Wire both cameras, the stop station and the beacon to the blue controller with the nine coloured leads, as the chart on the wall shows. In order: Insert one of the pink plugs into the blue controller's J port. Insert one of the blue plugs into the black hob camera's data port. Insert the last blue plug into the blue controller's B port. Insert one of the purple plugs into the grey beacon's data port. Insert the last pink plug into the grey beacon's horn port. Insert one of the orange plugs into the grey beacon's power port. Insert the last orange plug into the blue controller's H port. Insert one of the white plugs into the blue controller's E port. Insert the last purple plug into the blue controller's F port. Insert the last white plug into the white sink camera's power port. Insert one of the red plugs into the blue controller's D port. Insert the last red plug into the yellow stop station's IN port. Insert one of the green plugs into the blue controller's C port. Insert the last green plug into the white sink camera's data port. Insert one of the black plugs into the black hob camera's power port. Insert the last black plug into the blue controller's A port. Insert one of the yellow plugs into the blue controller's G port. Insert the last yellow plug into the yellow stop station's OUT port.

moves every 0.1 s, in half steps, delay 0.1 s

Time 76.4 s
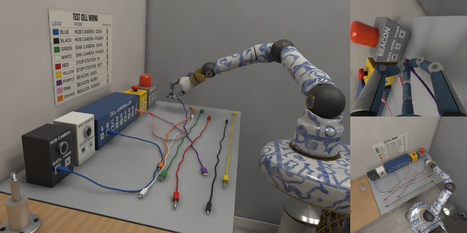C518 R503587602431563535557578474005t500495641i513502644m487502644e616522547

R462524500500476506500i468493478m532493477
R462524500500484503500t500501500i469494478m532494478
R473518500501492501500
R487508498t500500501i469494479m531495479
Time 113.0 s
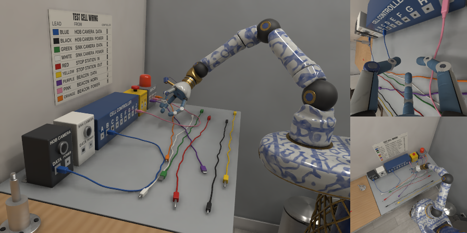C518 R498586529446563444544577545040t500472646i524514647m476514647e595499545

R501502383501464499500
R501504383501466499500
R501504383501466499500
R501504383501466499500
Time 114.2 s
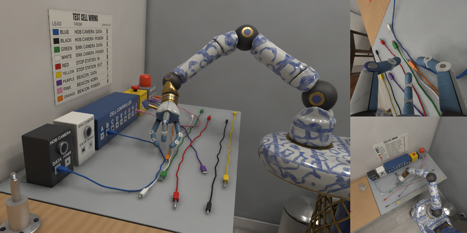C518 R500594467495567426505575567040t500472646i524514647m476514647e569508526

hold
hold
hold
hold
R503502494506502500500t500505500i496497500m505498500
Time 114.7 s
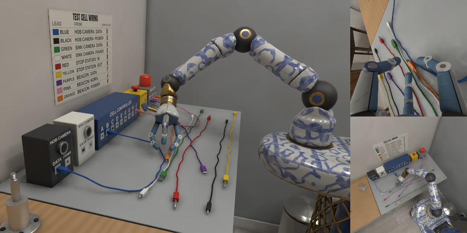C518 R500595467497567426503574567040t500472646i524514647m476514647e569509526

R505504490514504501500
R509506486521504500500m505497500
R509508486527504497500t500504500i496498500m504498500
R511510485528504498500t500507497i491495496m510494495
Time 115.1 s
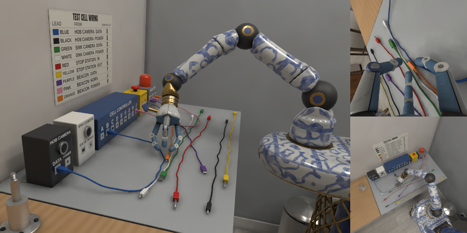C518 R501597465495573432505568573031t500477646i521512647m480512647e569505521

R511510485526506498500t500501500i498499500m502499500
R508512490518504499500t500505498i493496497m508495496
R504516496513502499500t500511495i486492492m515492492
R501518499t500501500i499499500m501500500
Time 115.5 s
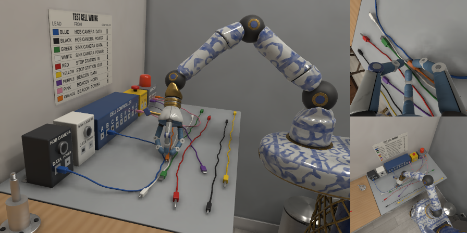C518 R503600463494585447509553584018t500482645i515508645m487507645e570499511

R500516497t500500501i499499500m501500500
R500508497t500493502i506504503m493504503
R500506494t500491502i512508505m486509505
R500506500t500488502i517511506m482511506
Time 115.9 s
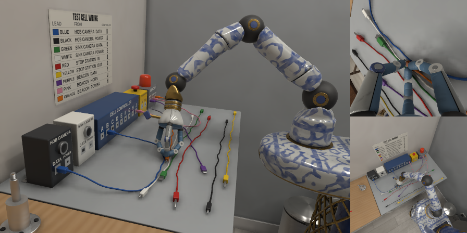C518 R503602463494585448509552585007t500483645i508503641m493503641e569499510

R501506507t500490502i518512506m481512506
R502506514i516511505m481514506
R502504517i506504501
R503502521i503503501m492509503
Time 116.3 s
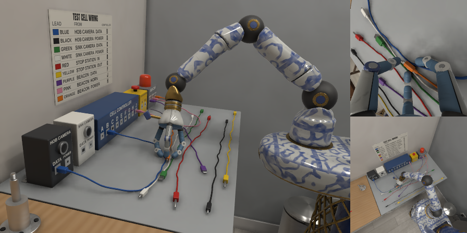C518 R503602464494585448509552585036t500472647i523512646m478509645e569499511

R502502520t500504500i498501501m499505502
R501504513t500506500i496499501m503503502
R501504504497500500500m504502501
R500506494490500501500t500506500i495499500m505502501
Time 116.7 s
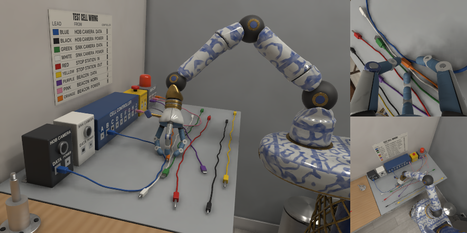C518 R503602467494585448509552585037t500474647i524512647m475509646e570499512

R498506489483500502500i495499500m506502501
R496506484479500503500i496499500
R497506481476500503500t500503499i497499499m503502500
R498508489471500504500t500500499i499500500m502502501
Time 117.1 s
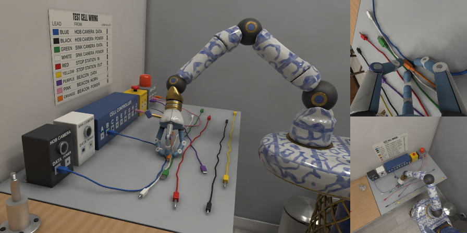C518 R503602465493578438509562578025t500480647i518510647m481508646e569504519

R497510497470500503500t500502500i498499500m502502501
R499510501479500503500t500502499i497499499m502502500
Rt500511496i487493494m512496495
R499506496t500520490i477488486m523491487
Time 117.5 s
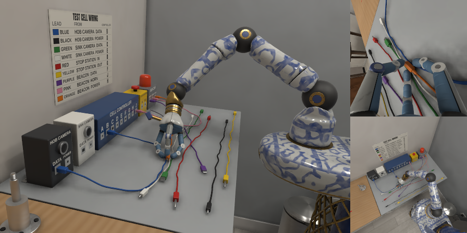C518 R503603464493568427507574567020t500482646i516508646m483505645e569510526

R497506497t500520489i476487484m525490485
Rt500513494i482491489m518494490
Rt500506498i489496495m510499496
Rt500501500i496499499m504503500
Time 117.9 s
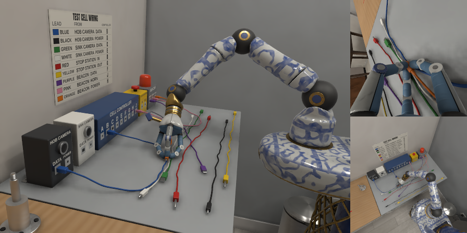C518 R503604464492567426507574566006t500490643i511504643m489501642e568511527

Rt500505497i490496494m510499496
Rt500509495i486494491m514497493
R501504499i485494492
R503506500t500510495i485494492
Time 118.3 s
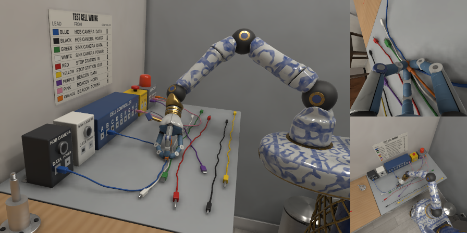C518 R502604464492567426507575566007t500489644i511504644m488502643e568511527

Rm514497493
Ri485494492
Rt500517490i476489484m523492485
R501508501t500524485i469485475m530488477
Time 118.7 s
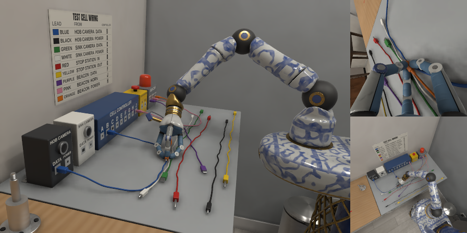C518 R503604464492566426507575566007t500489644i511504644m489501643e569511527

Rt500524484i469485474m530488476
R500506503
R499502501t500524484m531489476
R499498501
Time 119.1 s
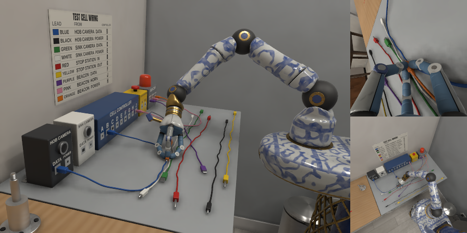C518 R503604464492566426507575566005t500491643i510503643m489500642e569511527

R499494501i470485474
R499492501
R499486499e506494503
R499480499
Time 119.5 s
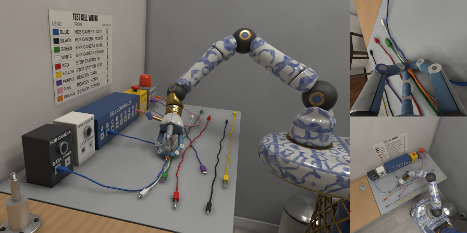C518 R503602464492567426507575566003t500494642i509506643m488500643e569510527

R500472500
R500464500
R500462500t500514490i476480478m528496481
R500464500t500514491m527496482
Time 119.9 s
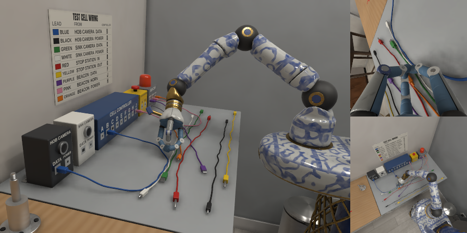C518 R503596464492567426507574567000t500500639i498508639m491494640e572505526

R500474500t500489508i513497508m497513507
R500488500t500491505i509494504m502511504
Rt500504499i494486494m517502494
Rt500496503i504496501m503508501
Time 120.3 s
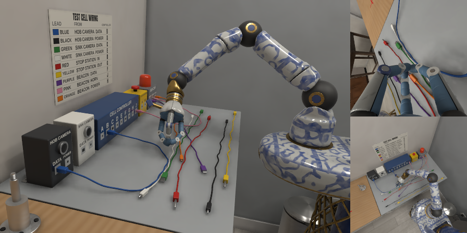C518 R503591464492567426507574566002t500493644i505506644m489501645e573503526

Rt500496503i505500503m500504502
hold
hold
R508504506500496500500t500493500i506503500m495503500
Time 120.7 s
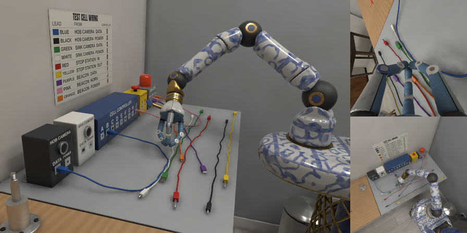C518 R503591464492567426507574566004t500490646i508505646m491505646e573503526

R517506509500494500500t500488500i510506500m490505500
R519508512500494500500t500484500i514508500m486508500
R518508511500492500500i512507500
R518510511500492500500t500493500
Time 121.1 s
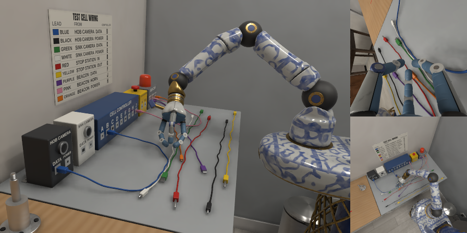C518 R505593465494567426505574567024t500479647i516509646m483510646e573504527

R519510512500492500500i504502500
R519508512501492499500
R517508509501494499500
R510504505500496500500
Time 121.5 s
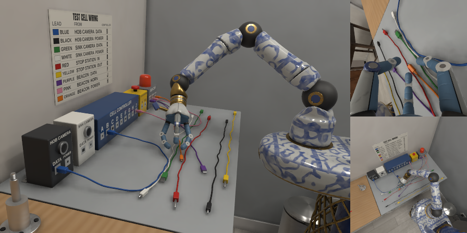C518 R510595468499567426501574567040t500472647i524514646m476514647e574504529

hold
hold
hold
hold
R505504506506500500500t500503500i498499500m502499500
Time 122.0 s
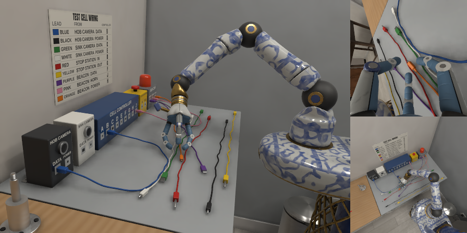C518 R511595469500567426500574567040t500472647i524514646m476514647e574504529

R509510513510500499500t500509500i493496500m507496500
R511512515513498499500t500512500i490494500m510494500
R511512515514498501500t500510500i490494500m510494500
R509512513511500501500t500508497i491495496m510494496
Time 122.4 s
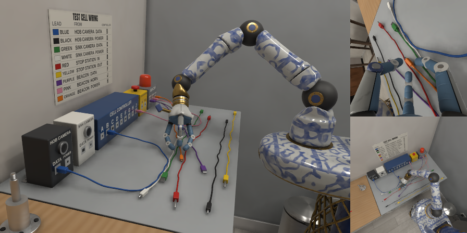C518 R513597471501572431499569572023t500482647i518510647m483510647e575501527

R509512510510500499500t500502500i499499500m502499500
R505514509508500500500t500504499i496498498m505497498
R503516503t500512495i486492493m514492492
R501518501t500499500i501501500m499500500
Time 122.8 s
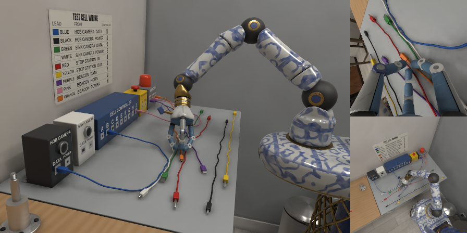C518 R514600473501576435499565576013t500486646i513507645m488507646e575500526

R500516500t500501499i498499499m502499499
Rt500497501i502502501m498501501
R502502496t500496501i504502502m496503502
R502498493t500491502i508505503m491505503
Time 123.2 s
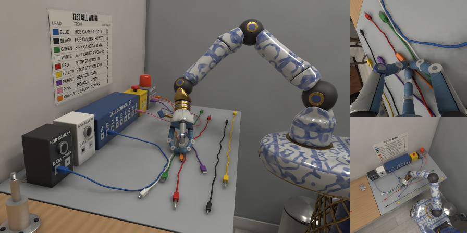C518 R514603473501577436499564577005t500489644i509505644m492504644e574502526

R501498489t500493502i507504503m493504503
R501498486t500492501i511506503m490506502
R501498483t500497500i508504502
R500500479497498500500t500494500i512507502m489507501
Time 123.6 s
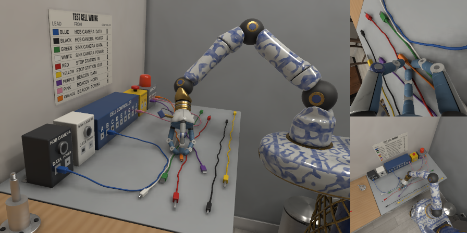C518 R515603471500577436499564577022t500480647i516509646m484509646e574501525

R501500477i511507501m490506501
R501500480494500500500t500496500i511506501m491506501
R502502482492500500500t500501500i505503501m495503501
R501504486489500499500t500507498i493496498m507496498
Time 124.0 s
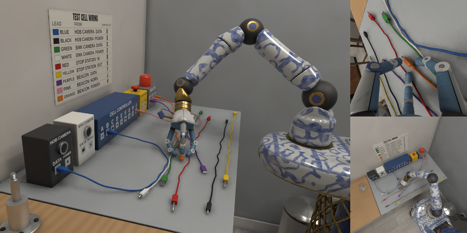C518 R515602467501575434499566575037t500475646i524513646m476513646e573502525

R501506489489500499500t500515495i480489493m518490493
R499506493489500499500t500522489i471484484m529484484
R499504496489500499500t500521488i472485482m527485482
R500504500492500500500t500510495i483492490m517492491
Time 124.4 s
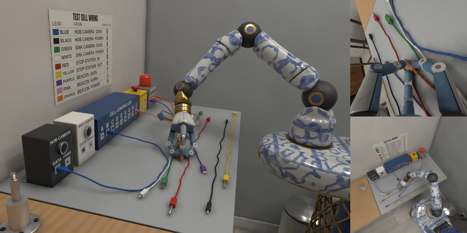C518 R515603465501570428499572570004t500493639i511502641m489503641e572506528

R500506503494500500500t500484509i508508507m493508507
R500504503t500480511i509510508m491510508
Rt500484508i510511507m491511507
Rt500495502i508511505m492511505
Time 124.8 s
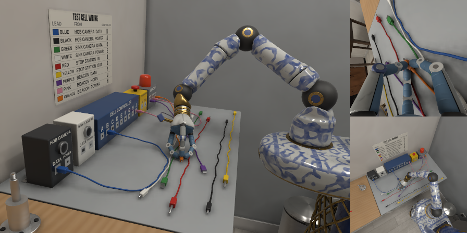C518 R515603465501567426499574567018t500480647i515505646m485506645e572507530

Rt500504499i505509503m495509504
Ri504509503m496509503
R500506503
R500508503i503509503m496509503
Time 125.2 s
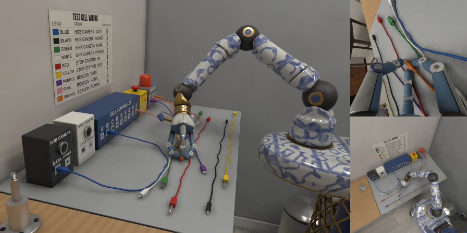C518 R515603465501567426499574567020t500481647i516507647m484507647e572507530

R500510503t500502500i499505502m500505502
Rt500504498i494500498m505500498
R500510500t500508496i488496494m512496494
R500510500t500501500i497503500m502503500
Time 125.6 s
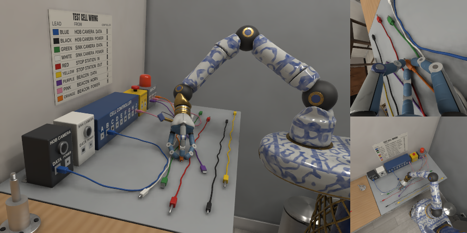C518 R515604465501567426499574567012t500486645i513504645m487504645e572508530

Ri500505501m500505501
Ri501507502m499507502
Rt500500501
R500508500t500502499i497503500m503503500
Rt500512494i485496492m515496492
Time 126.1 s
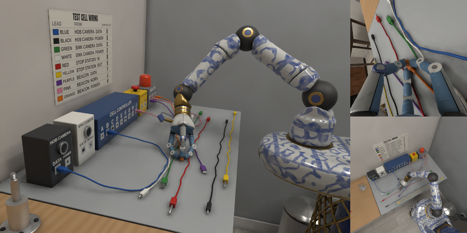C518 R515604465501567426499574567011t500486646i513503645m487503645e572508530

Rt500521487i473489481m527489481
Rt500526482i465485471m535485471
R500500497
R499496499m533487472
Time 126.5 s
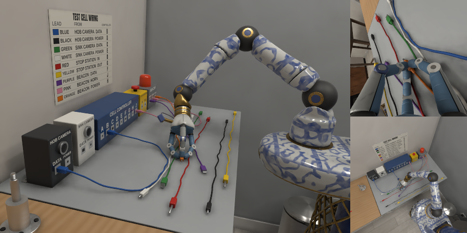C518 R515604466501567426499574567004t500492643i511501644m489501644e572508530

R500492500
R500488500t500520486
R500482500
R500478500
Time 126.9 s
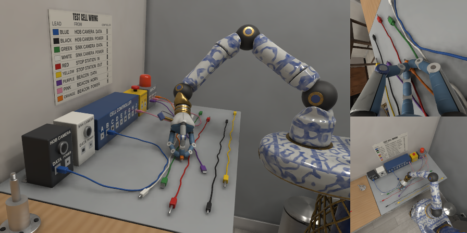C518 R515602465501567426499574567002t500495641i511501644m489501644e573507530

R500468500
R500460500
R501462499
R501470499e514486501
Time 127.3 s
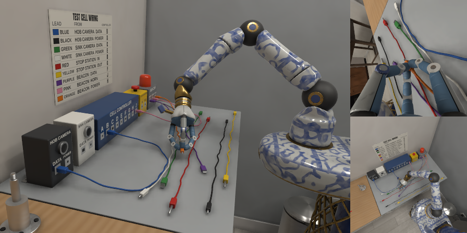C518 R515595465501567426499574567002t500495641i511501644m489501644e575503528

R500482500
hold
hold
hold
R497490511500510500500
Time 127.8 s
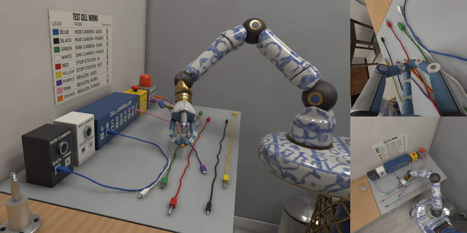C518 R515591465501567426499574567002t500495641i511501644m489501644e577501528

R493480525499522501500
R490476539497532500500
R485478552497540500500
R480484561499544501500
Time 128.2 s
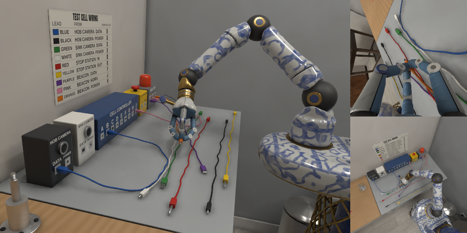C518 R512588472487566426511575565002t500495641i511501644m489501644e585495531

R478490568497546503500
R477496570496548501500
R477500570497548500500
R477500570499548501500
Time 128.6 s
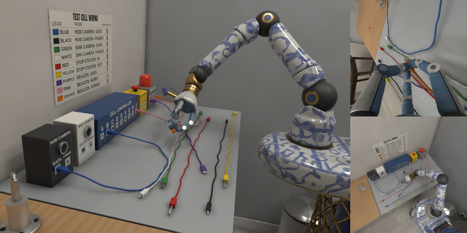C518 R508586485465564432530577557002t500495641i511501644m489501644e591493535

R475498571498550504500
R475498571498550504500
R475500571500548503500e536518546
R474502570500548503500e537534558
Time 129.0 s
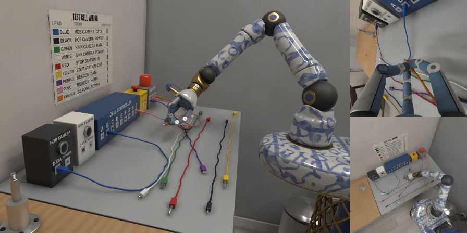C518 R502585501442563448547578542002t500495641i511501644m489501644e599493541

R474502570498548504500
R476504568498548504500
R477502570500550503500
R474500572500550503500
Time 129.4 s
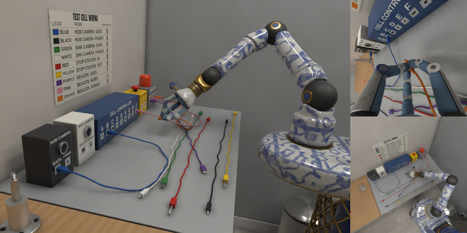C518 R496587518425561475558579520002t500495641i511501644m490501644e609510560

R470500571500550506500
R467504568500548506500
R463508563501546504500
R458516549501538504500
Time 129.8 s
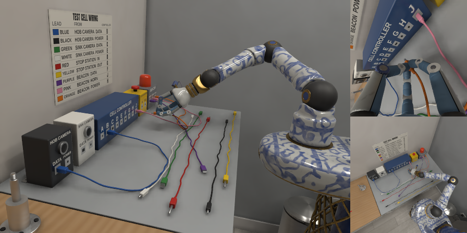C518 R490588534420560502560580498002t500495641i511501644m490501644e608525566

R457522536501530504500
R459524526503522503500
R465520518501516501500
R478512509
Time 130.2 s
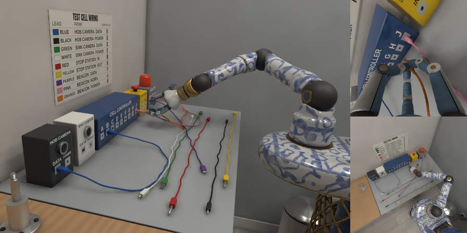C518 R482592542421559518557581488002t500495641i511501644m489501644e601531565

R491504502501502501500
hold
hold
hold
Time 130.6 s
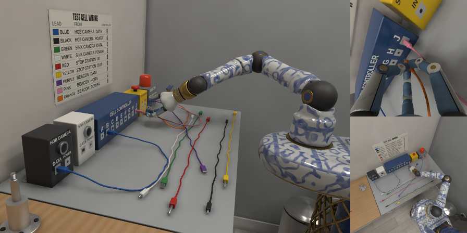C518 R479593543421558521556581486002t500495641i511501644m489501644e598533565

hold
R500498497
hold
hold
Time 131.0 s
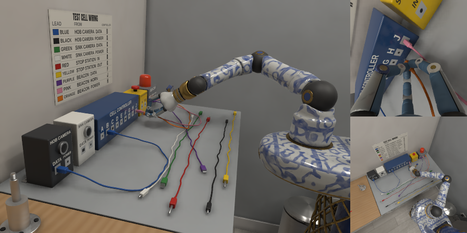C518 R479593543421558521556581486002t500495641i511501644m489501644e598533565

hold
R487502501
R473504503
R467506503
